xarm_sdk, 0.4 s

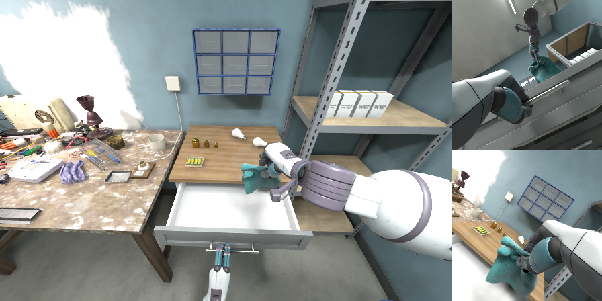R 656 -142 996, 46 10 -88, 86 19 47, 2, tips 35 47 154, 30 73 156, 6 64 153. L 516 3 713, 98 -11 -14, -14 0 -99, 0, tips 23 -52 152, 30 -65 155, 7 -57 151. Base. Head 0 37. Camera 224 -1 1403, 80 0 -60, 0 -100 0
right.set_servo_cartesian([655.9, -141.8, 996.4, 152.2, 0.3, 102.4])
right.set_gripper_position(12)
right.move_thumb(34.6, 46.6, 153.7)
right.move_index(30.0, 73.1, 155.7)
right.move_middle(6.1, 64.5, 152.8)
left.set_servo_cartesian([516.4, 2.6, 712.9, -98.0, -0.7, -96.4])
left.set_gripper_position(0)
left.move_thumb(22.8, -52.5, 151.7)
left.move_index(30.2, -65.1, 155.2)
left.move_middle(6.6, -57.0, 151.2)
base.move(0.0, 0.0, 0.0)
head.move(0.0, 37.1)

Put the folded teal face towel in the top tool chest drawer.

right.set_servo_cartesian([655.8, -141.4, 996.6, 152.2, 0.4, 102.5])
right.set_gripper_position(2)
right.move_thumb(23.6, 61.8, 148.7)
right.move_index(29.7, 58.3, 150.5)
right.move_middle(6.6, 62.4, 151.9)
left.set_servo_cartesian([510.9, 5.5, 711.9, -97.8, -0.5, -96.4])
left.move_thumb(26.5, -74.7, 142.2)
left.move_index(28.6, -42.6, 144.7)
left.move_middle(6.7, -55.1, 150.1)
base.move(-0.1, 0.1, 0.0)
